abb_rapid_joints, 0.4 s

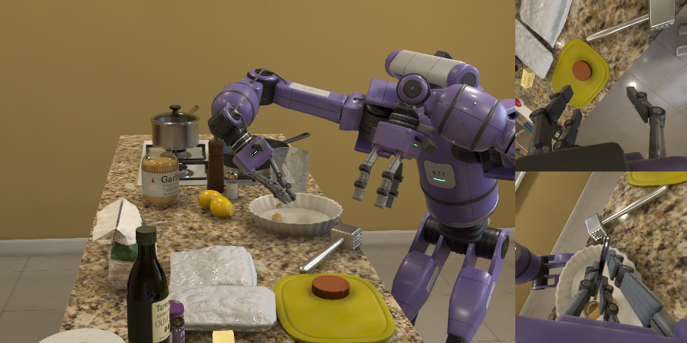R joints 106 99 -78 101 -34 79 -35, 496 -235 105, -24 66 -71, 73 -36 -58, 9. L joints 112 65 -48 112 -94 101 163, 593 81 188, 33 -8 -94, -94 -5 -33, 96. Torso joints 376. Camera 1869 730 660, -76 -59 -28, -62 79 2
T_ROB_R: MoveAbsJ [105.6,98.8,-78.0,101.1,-33.8,79.3,-35.4], vmax, fine, tool0;
T_ROB_R: g_MoveTo 9.0;
T_ROB_L: MoveAbsJ [112.1,64.6,-48.1,112.1,-94.3,101.2,163.4], vmax, fine, tool0;
T_ROB_L: g_MoveTo 96.4;
Set_torso [375.7];

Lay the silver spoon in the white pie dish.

T_ROB_R: MoveAbsJ [109.9,100.4,-76.3,112.8,-51.0,75.9,-17.9], vmax, fine, tool0;
T_ROB_R: g_MoveTo 0.4;
T_ROB_L: MoveAbsJ [112.1,64.6,-48.1,112.2,-94.3,101.1,163.4], vmax, fine, tool0;
